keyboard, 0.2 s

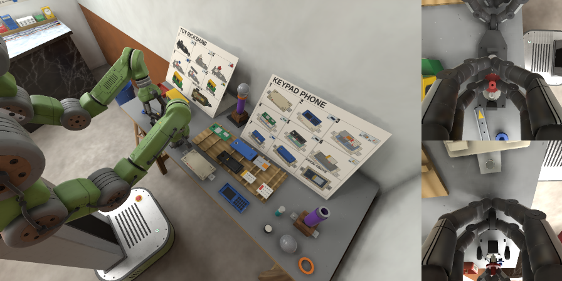R -159 696 508, -19 95 25, -78 1 -63, 0, tips 18 -6 146, 18 7 146, -18 12 146, -18 -11 147. L -236 641 605, 26 91 -33, -78 0 -62, 0, tips 18 5 146, 18 -8 146, -18 -10 147, -18 13 147. Base. Camera 721, -1 81 59, 100 1 0

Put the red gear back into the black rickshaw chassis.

L> d1 f9
